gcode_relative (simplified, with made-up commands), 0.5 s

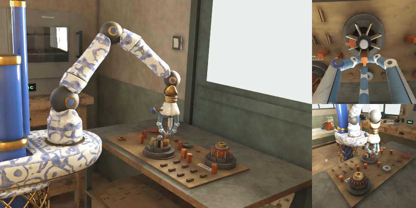R 494 -141 100, -1 0 -100, 55 84 0, 18, tips 0 -16 146, 16 9 146, -14 8 146. Base. Camera -486 -1284 583, 60 76 -23, 79 -61 5

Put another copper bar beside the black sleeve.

G91 G1 X-8.9 Y0.3 Z-2.2 A0.0 B0.0 C0.0 S2.8
M100 (index) 1.2 -1.4 0.0
